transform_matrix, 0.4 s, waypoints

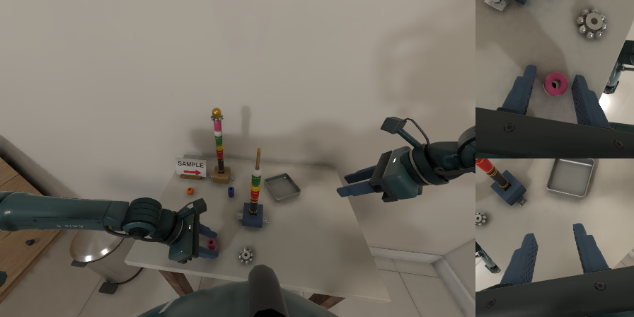R 417 -211 197, 34 48 -81, 82 -57 0, 43. L 320 104 22, 16 -57 -81, -96 -26 -1, 43. Base. Camera 113 10 510, 76 9 -65, 12 -99 0
right matrix: 0.461 0.819 0.341 0.417 0.663 -0.574 0.481 -0.211 0.590 0.004 -0.808 0.197; gripper: 0.043
left matrix: 0.206 -0.965 0.162 0.320 -0.781 -0.262 -0.567 0.104 0.590 -0.009 -0.807 0.022; gripper: 0.043
base: 0.000 0.000 0.000

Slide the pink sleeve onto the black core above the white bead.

right matrix: 0.462 0.819 0.341 0.417 0.663 -0.574 0.481 -0.211 0.589 0.004 -0.808 0.197
left matrix: 0.207 -0.965 0.162 0.320 -0.781 -0.263 -0.567 0.104 0.590 -0.009 -0.808 0.021; gripper: 0.000
